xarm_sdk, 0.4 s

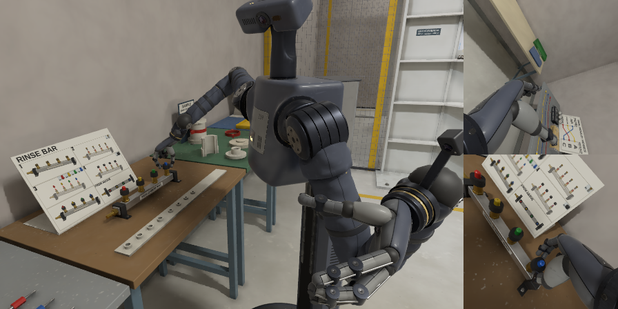R 383 -533 94, -1 1 -100, 97 -24 -1, 34, tips 15 22 124, 24 71 125, 7 71 125, -10 40 66, -21 39 60. L 221 495 362, 95 -30 5, -29 -90 33, 96, tips 15 12 123, 21 -106 124, 4 -106 125, -13 -107 122, -28 -104 102. Base. Camera 385 766 575, -22 -92 -33, -97 25 -3
right.set_servo_cartesian([383.2, -533.1, 93.6, -179.3, -0.3, 76.1])
right.set_gripper_position(301)
right.move_thumb(14.8, 22.3, 124.0)
right.move_index(24.0, 71.2, 125.4)
right.move_middle(6.5, 71.4, 125.2)
right.move_ring(-9.8, 40.1, 65.9)
right.move_little(-21.0, 38.7, 59.8)
left.set_servo_cartesian([221.0, 495.4, 362.2, 81.6, -70.3, 80.7])
left.set_gripper_position(850)
left.move_thumb(15.0, 12.0, 123.1)
left.move_index(21.1, -105.6, 124.2)
left.move_middle(4.0, -106.2, 125.3)
left.move_ring(-12.6, -106.9, 121.5)
left.move_little(-28.2, -104.4, 102.2)
base.move(0.0, 0.0, 0.0)

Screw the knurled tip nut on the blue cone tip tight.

right.set_servo_cartesian([383.1, -534.0, 94.3, -179.3, -0.3, 73.8])
right.set_gripper_position(254)
right.move_thumb(14.8, 21.2, 124.0)
right.move_index(24.0, 65.0, 125.4)
right.move_middle(6.5, 65.3, 125.2)
right.move_ring(-9.8, 40.0, 65.5)
right.move_little(-21.2, 39.1, 59.4)
left.set_servo_cartesian([221.2, 495.4, 362.1, 81.6, -70.3, 80.7])
